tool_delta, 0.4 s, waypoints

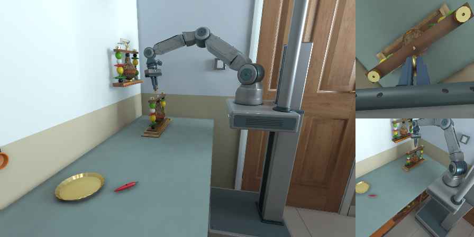R -148 155 1261, 15 98 -14, -67 0 -75, 6. Base. Camera 434, 0 28 96, 100 -1 0

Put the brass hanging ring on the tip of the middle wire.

R514500507500500500495 B500500500
